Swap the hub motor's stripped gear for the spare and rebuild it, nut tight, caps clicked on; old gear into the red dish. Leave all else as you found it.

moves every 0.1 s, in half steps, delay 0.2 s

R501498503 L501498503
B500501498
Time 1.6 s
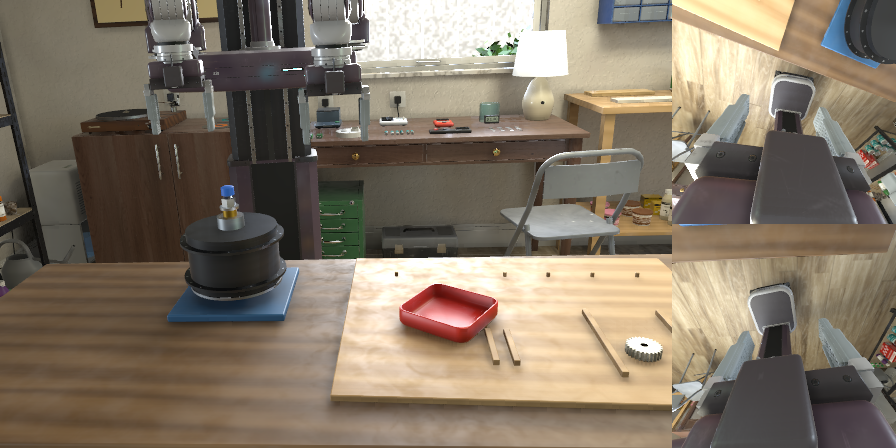C519 R428546530500600500400500493094e421425556 L501550506500600499400500492094e503433543

B499505492
B499510483
B499515474
B498519466
B498524458
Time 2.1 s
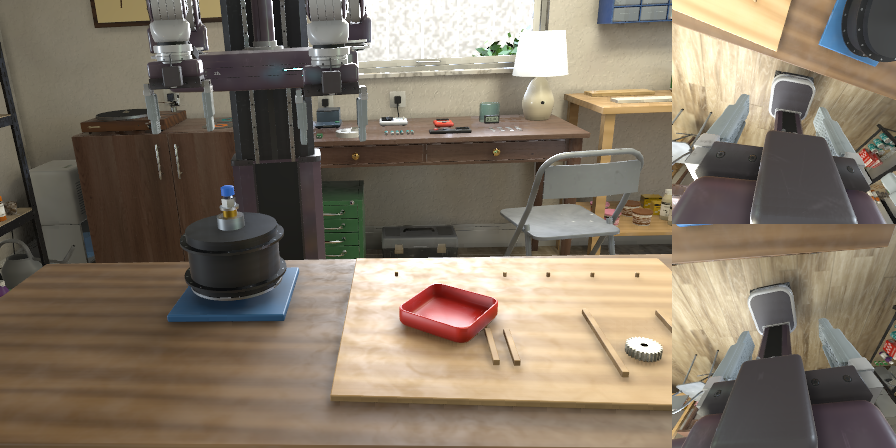C519 R427546531500600500400501496094e421425558 L500550505500600500400500496094e503433543

B498528450
B498532443
B498535437
B498539432
B498542427
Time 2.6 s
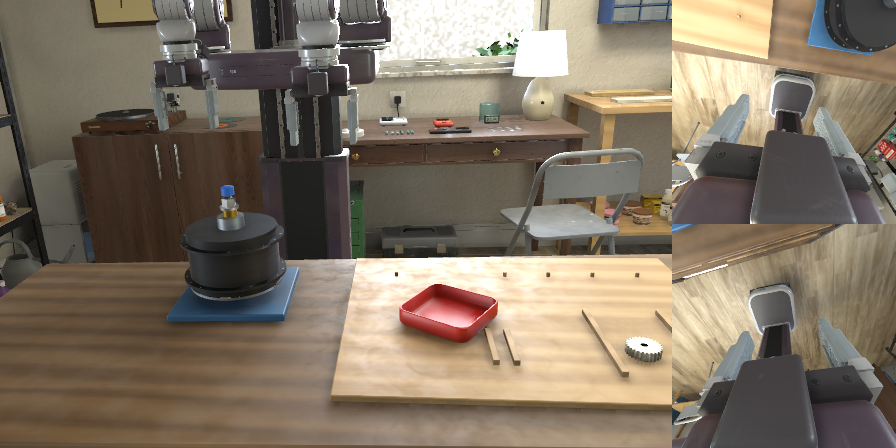C519 R428546540501600500401500514094e426425566 L495550501500600500401500513094e505433537

B498544423
B498545420
B497546418
B498547416
B498547416
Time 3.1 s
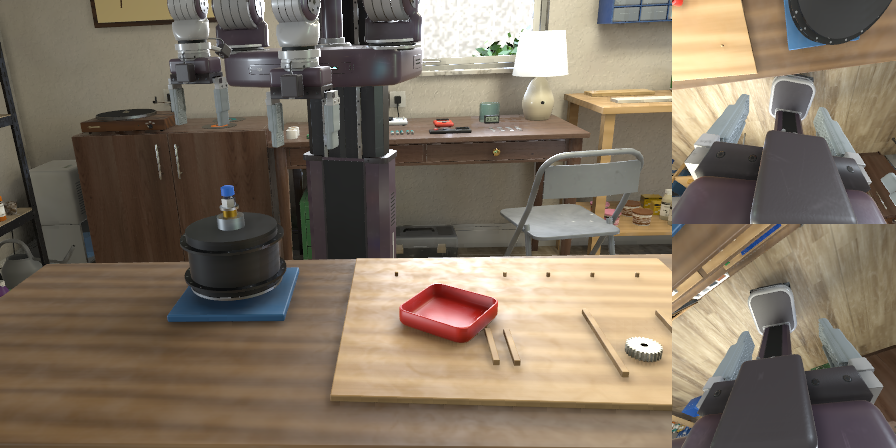C519 R433546552500600500409500541094e438425577 L486550496500600500409500541094e505433529

B498548417
R500500500 B498547419
B498545421
B498542424
B498540428
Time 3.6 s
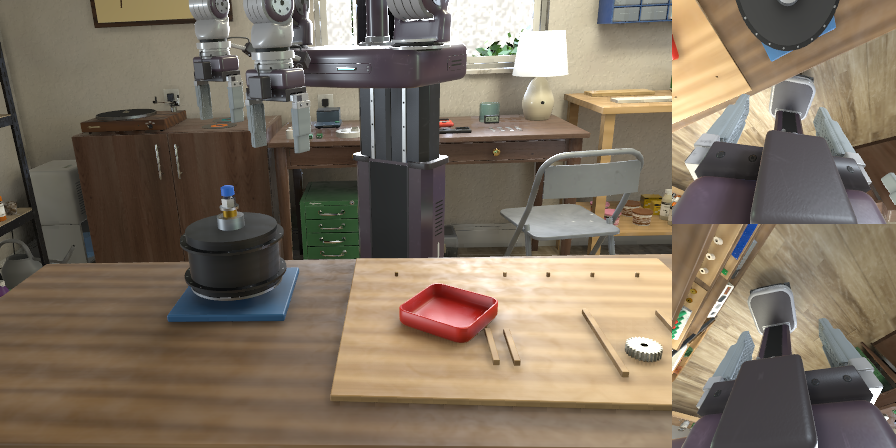C519 R441546563500600500426500567094e454425586 L475550494500600500425500566094e503433519

B498538434
B497535439
B498531446
B498526453
B498522460
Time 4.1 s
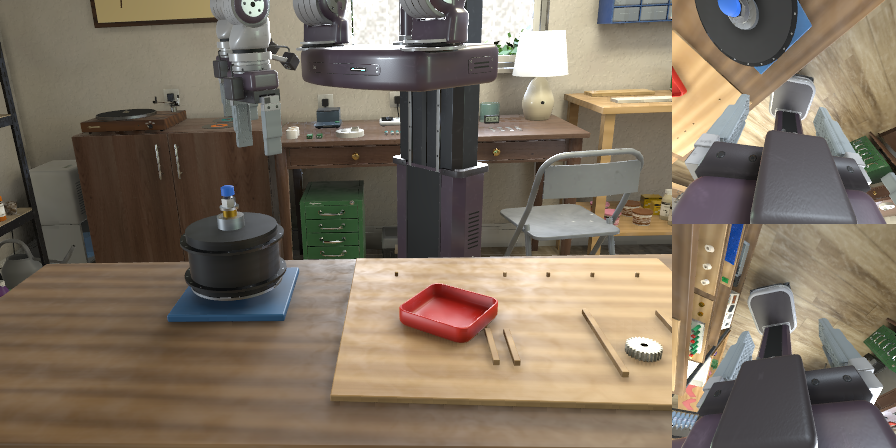C519 R450546570500600500445500583094e468425590 L466550495500600500444500583094e499433512

B498518468
L499498504 B499513477
B499508486
B500504494
hold
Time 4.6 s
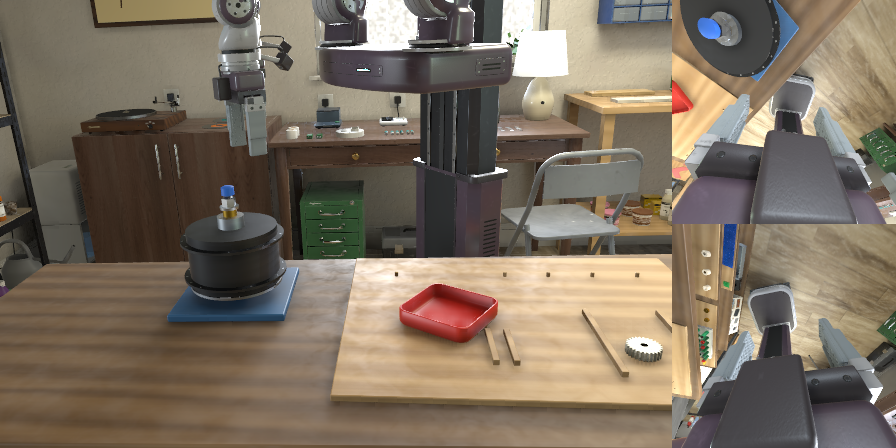C519 R455546573500600500455500590094e477425590 L462550496500600500455500589094e496434509

hold
hold
hold
hold
L501496488500502500462
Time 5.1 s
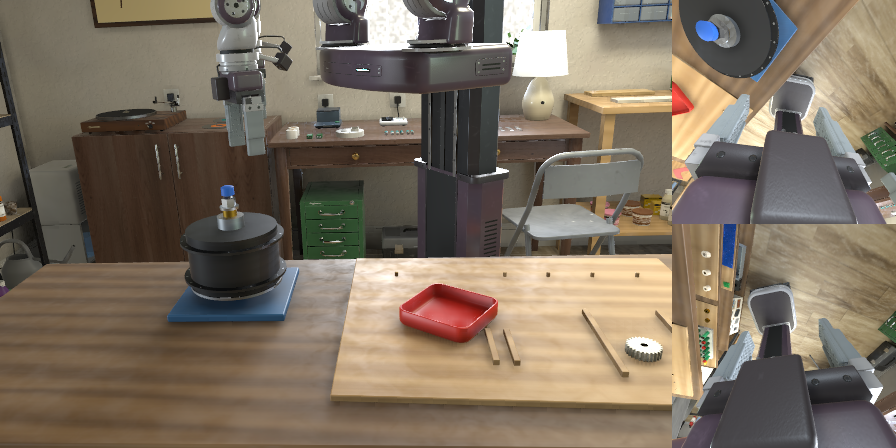C519 R455546573501600500456500590094e477425590 L461550496500600500455500589094e496433509

L499490473500504500500
L497484447500506500500
L494480426500508500500
L493480409500510500500
L494486405500512500500
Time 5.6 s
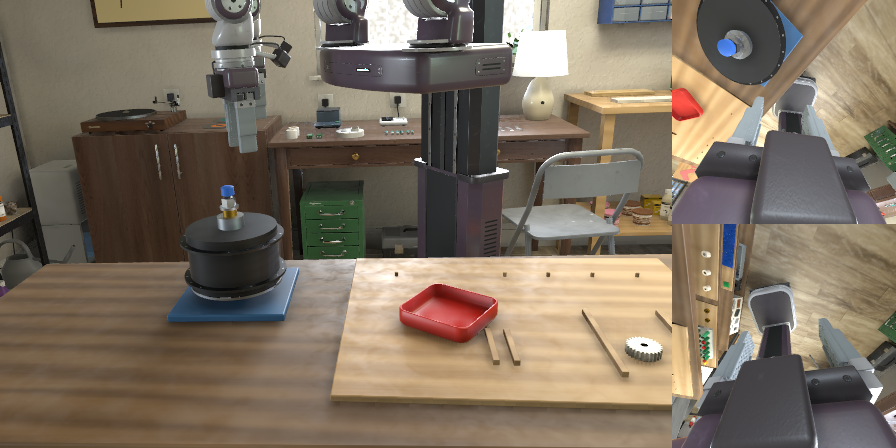C519 R455546573500600500456500590094e477425590 L461548488500600500458500591056e497433505

L493498409499510502500
L493510423497510501500
L496518452
L500522478497504501500
L501514496
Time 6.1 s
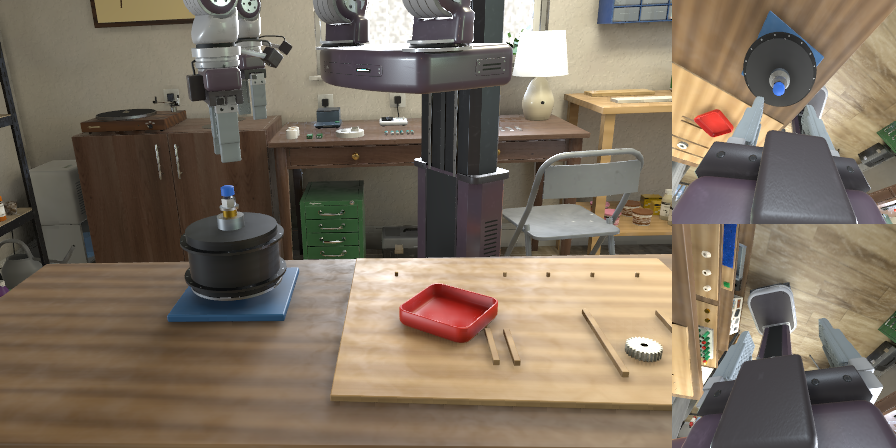C519 R455546573500600500456500590094e477425590 L458547465500600500467500594056e498438493

L502504501
L503500502500500500500
hold
hold
hold
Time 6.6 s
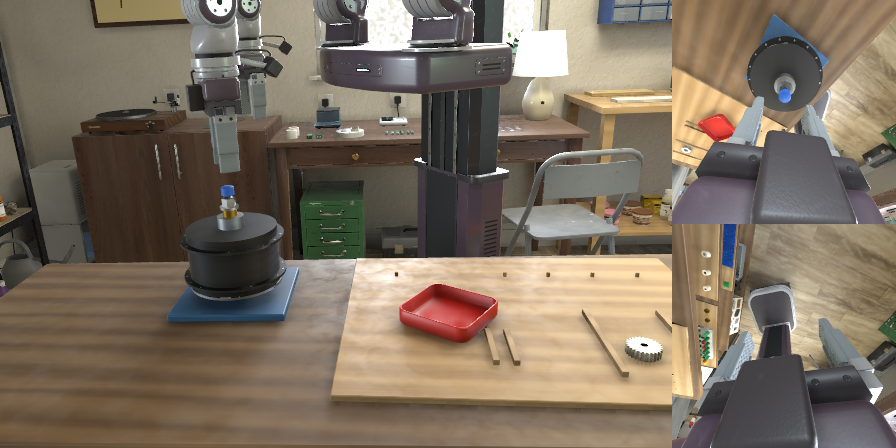C519 R455546573500600500456500590094e477425590 L459550464500600500468500595056e497441490

hold
L502496504
hold
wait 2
L499508502500500500479
L497522501
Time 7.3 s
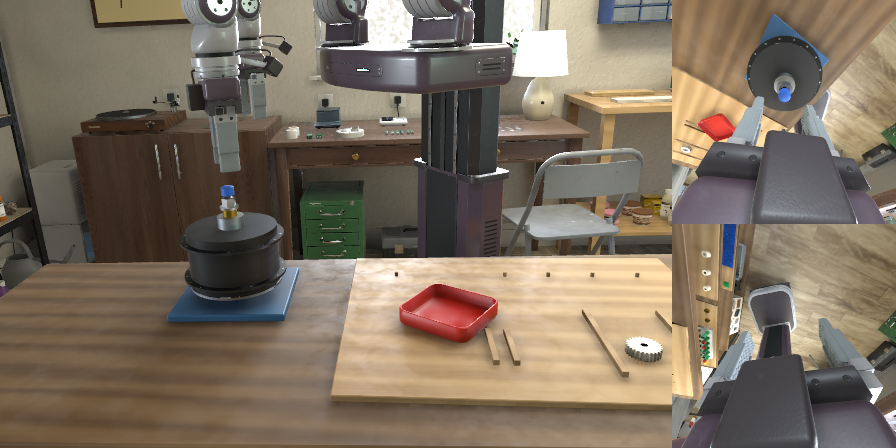C519 R455546573500600500456500590094e477425590 L459550464500600500468500595056e497441491

L497538501
L497544501
L499534502
L502518501
hold
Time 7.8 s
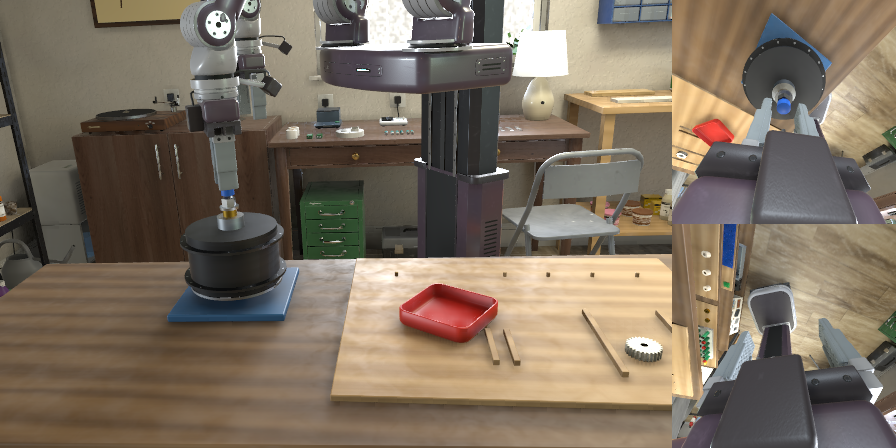C519 R455546573500600500456500590094e477425590 L458559464500600500468500595035e494446489

L502500501
hold
hold
L502498501500500500465
hold
hold
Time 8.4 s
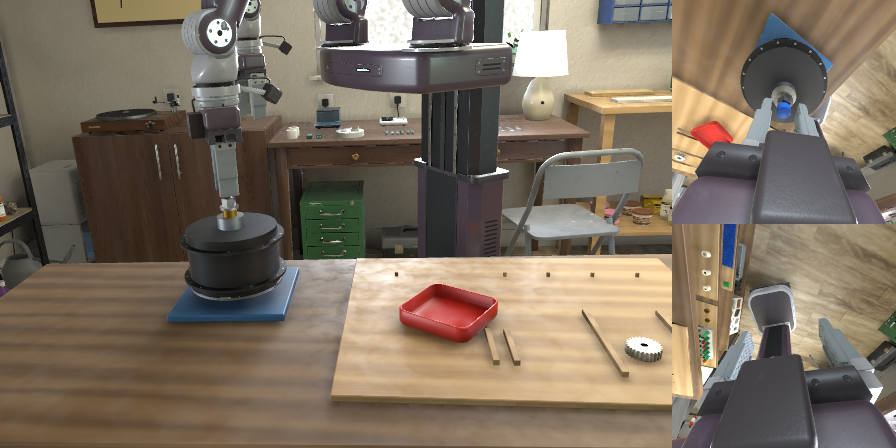C519 R455546573500600500456500590094e477425590 L458560464500600500468500595035e493448488

hold
hold
L502492501
L501486503
L503470502500502500500
L507462500500504500500
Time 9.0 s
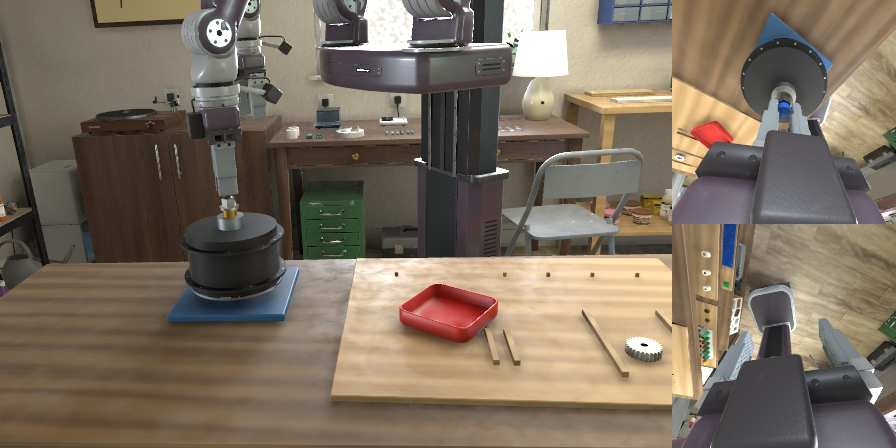C519 R455546573501600500456500590094e477425590 L458560464500600500468500595019e493448488

L523462491500510500500
L544472481500516500500
L570494470500520500500
L589516461500522500500
L595532458500522500500
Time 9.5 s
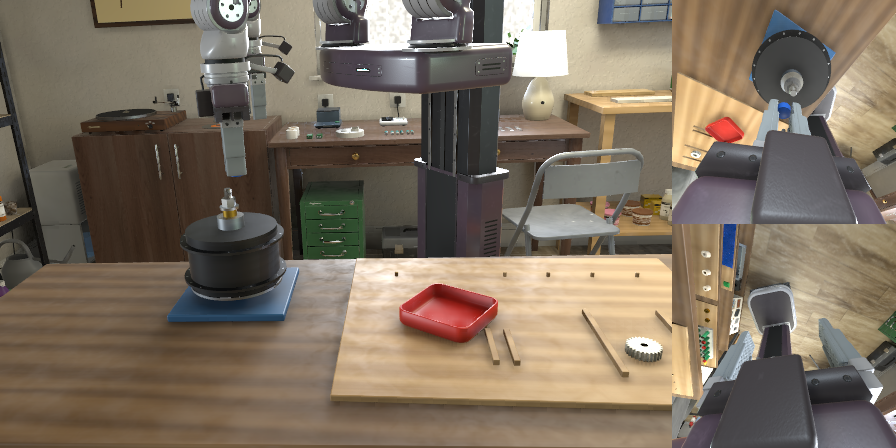C519 R455546573501600500456500590094e477425590 L464552461499600500477500597019e498441489

L593544458498524499500
L589554461498524499500
L584562465498524499500
L580570467498526499500
L574578468498528499500
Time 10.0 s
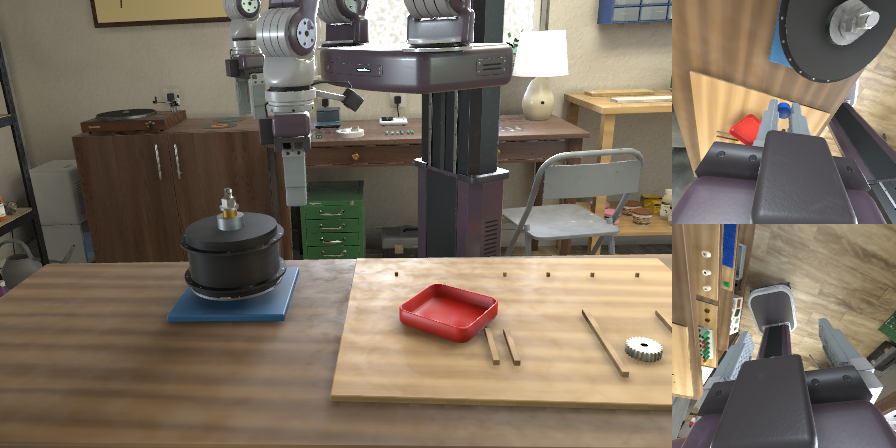C519 R455546573500600500456500590094e477425590 L488563450499600501499499600019e508444477

L567584472498530499500
L556590477497532501500
L542592485497534501500
L530590491497534501500
L515568496497524501500
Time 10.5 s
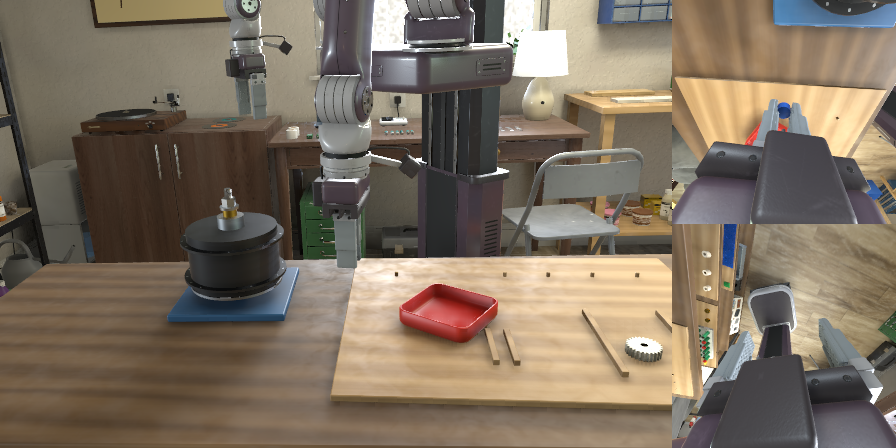C519 R456546573500600500456500590094e477425590 L505586442499600501526499597019e516460464

L506544499497514501500
L502520504
L502506504
hold
hold
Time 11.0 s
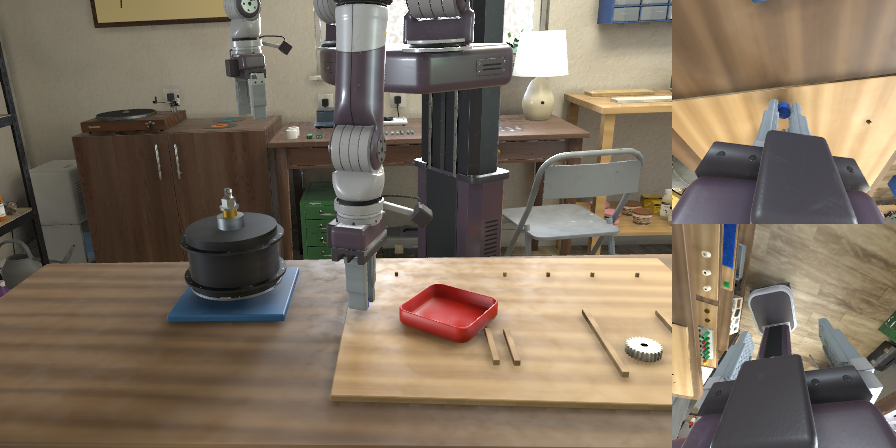C519 R455546573500600500456500590094e477425590 L508599441499600500541500591019e517475459

L499504502
L499512502
L501512503
L502508501500500500516
L502504501
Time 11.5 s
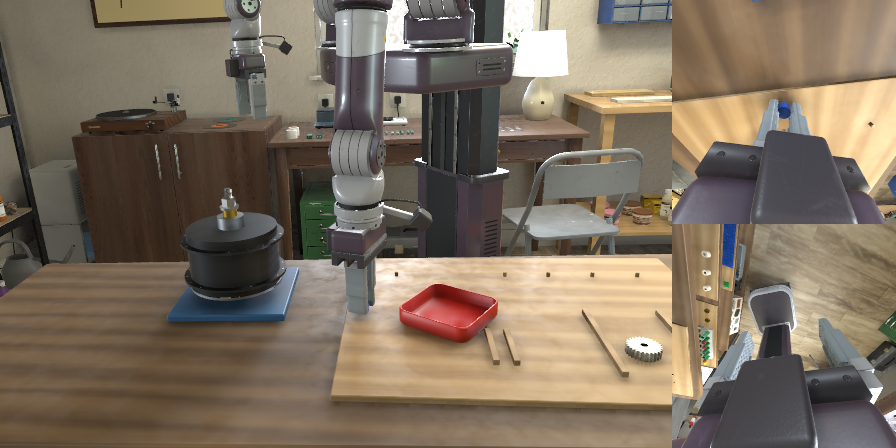C519 R455546573500600500456500590094e477425590 L508601441499600500541500591019e517477459

hold
L501498503
L501494503
L501482503
L499464504500504500500
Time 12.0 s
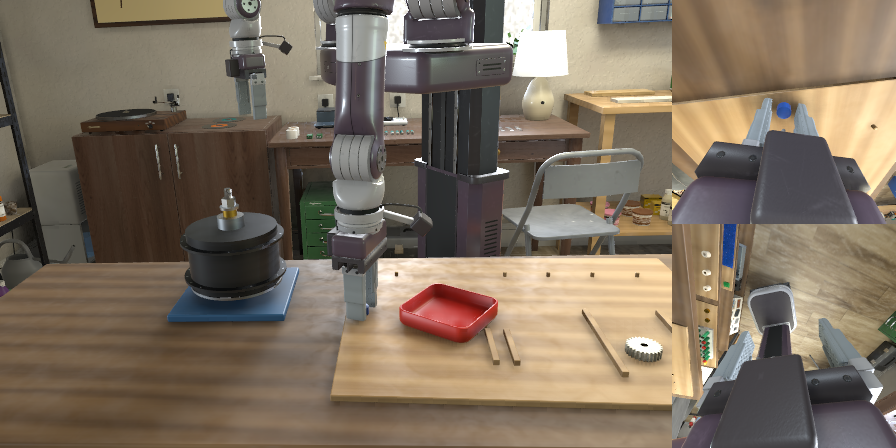C519 R456546573500600500456500590094e477425590 L508602440499600500541500591035e517478459

L494436506500514500500
L484414509500524500500
L474408514500532500500
L464412522500538500500
L456420523501538498500
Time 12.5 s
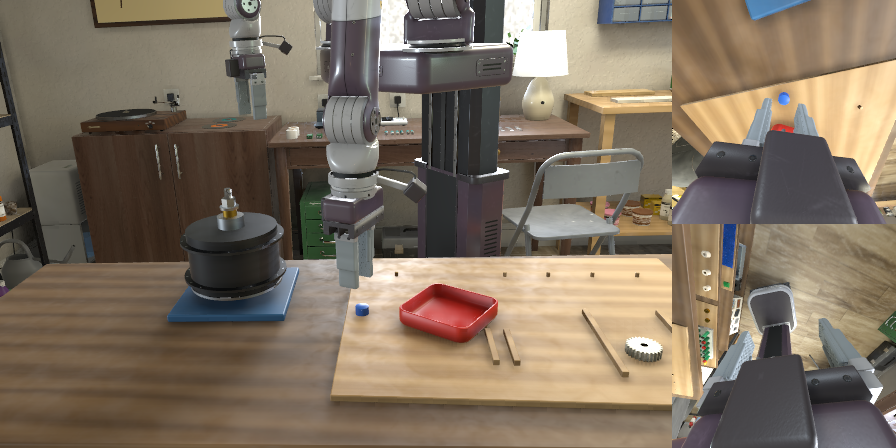C519 R456546573500600500456500590094e477425590 L506587441499600500552501586035e517466462

L450428524503538499500
L448436528502540501500
L445440528502540501500
L444446530503538499500
L441450530502538501500
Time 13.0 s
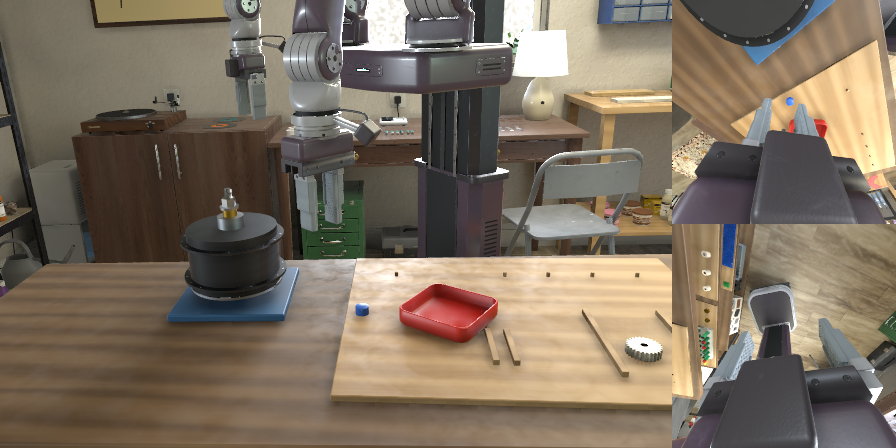C519 R455546573500600500456500590094e477425590 L493568448499600500578501562035e512449472

L438454531500540500500
L438460531500540500500
L436464532502538501500
L435468533502538501500
L432476534502538501500
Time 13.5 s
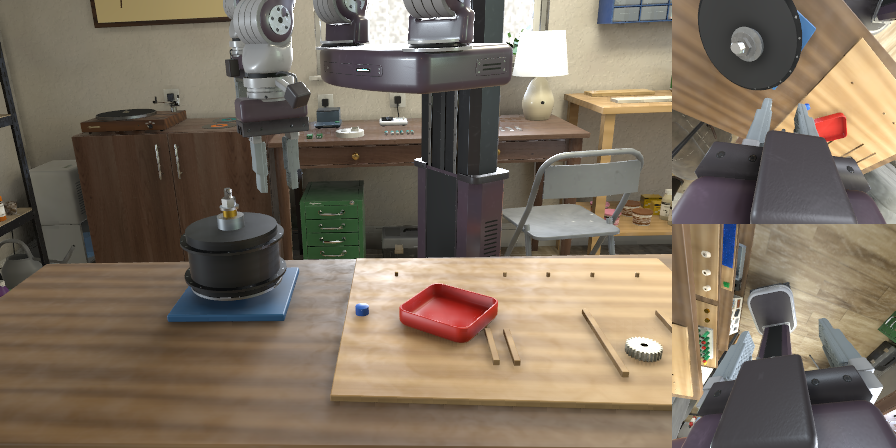C519 R455546573500600500456500590094e477425590 L477556455500600500595500531035e505442482

L433486532502538501500
L442504529502534501500
L456524523500528500500
L477546513499516502500
L492560504501506503500
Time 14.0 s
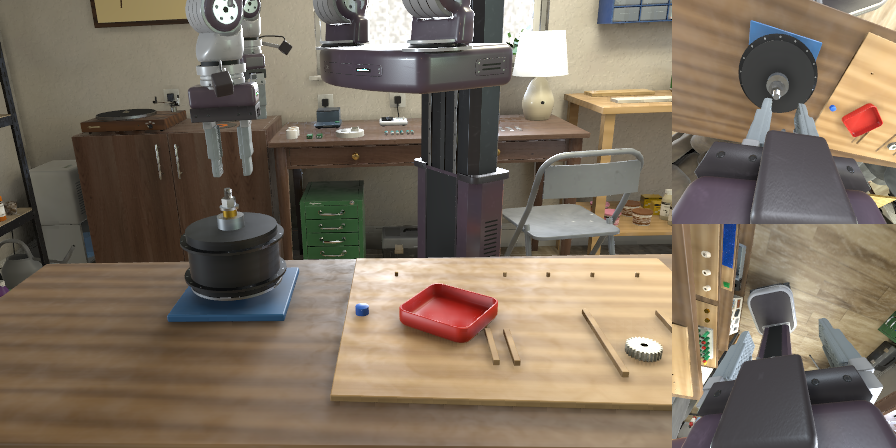C519 R455546573500600500456500590094e477425590 L460553463501600501600499498035e498443489

L502548501
L503526499
L502510501
hold
hold
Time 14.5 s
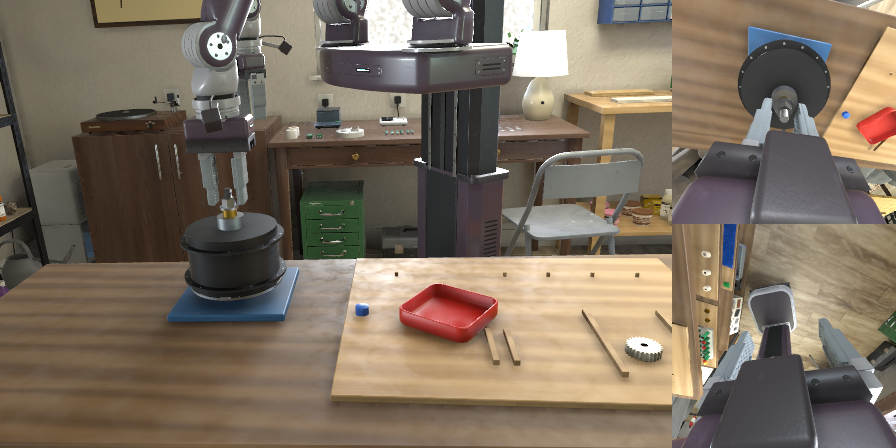C519 R455546573500600500456500590094e477425590 L458565464500600501600500492035e492452488

hold
L504498501
L504498501500498500465
hold
hold
hold
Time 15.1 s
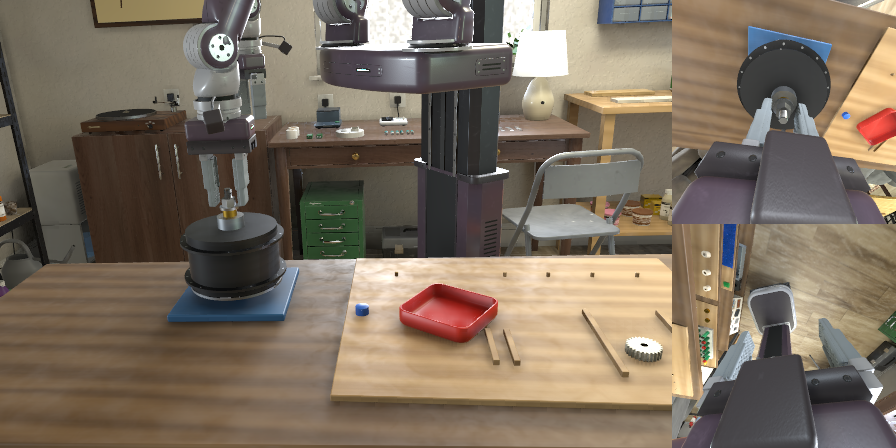C519 R455546573500600500456500590094e477425590 L458565464500600501600500493029e492452487

L502498501500494500500
L502498501498456499500
L502498501498414499500
L502498501498392499500
L502498501498390499500
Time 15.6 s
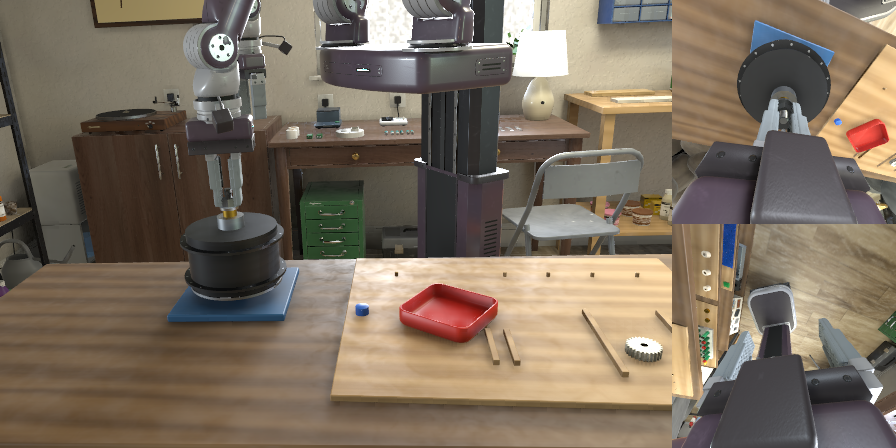C519 R455546573500600500456500590094e477425590 L458565464500600501599500515018e492452487

L503498502498390499500
L503498502499390497500
L503498502501390498500
L503498502501390498500
L503498502501390498500
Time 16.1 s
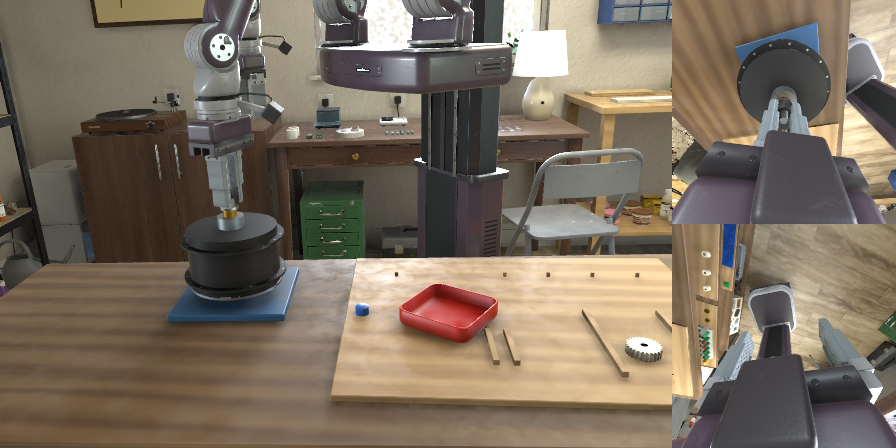C519 R455546573500600500456500590094e477425590 L458565464499600500539500592018e493452488

L503498502501390498500
L503498502501390498500
L503498502501390498500
L503498502501388498500
L502498504501388498500
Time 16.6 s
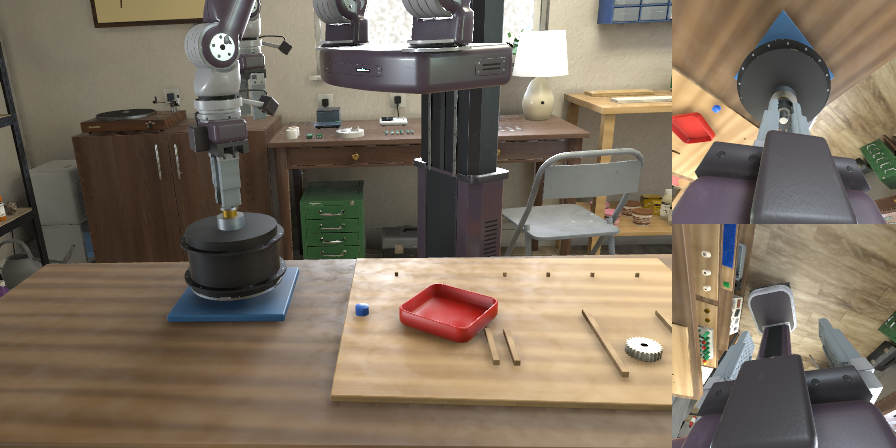C519 R455546573500600500456500590094e477425590 L458565464499600499441500581018e493452488

L502498504501390498500
L502498504501390498500
L502498504501390498500
L502498504501390498500
L502498504501390498500
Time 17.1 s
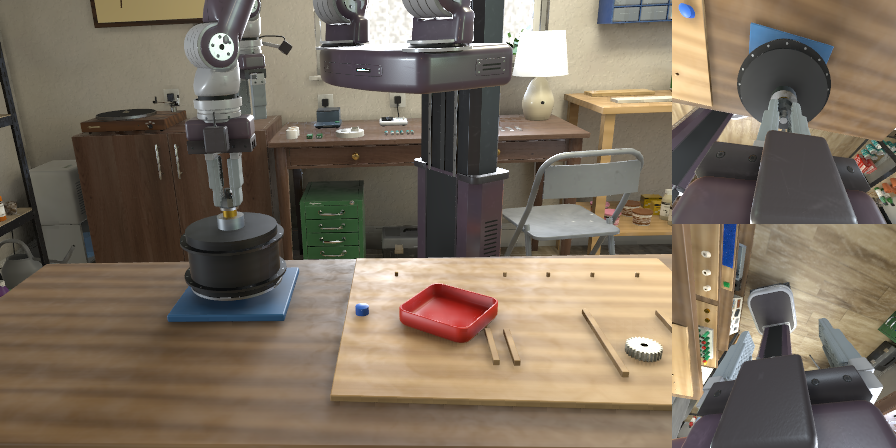C519 R455546573500600500456500590094e477425590 L458565464500600499400500492018e493452488

L502498504501390498500
L502498504501390498500
L502498504501396498512
L502498504501434498500
hold
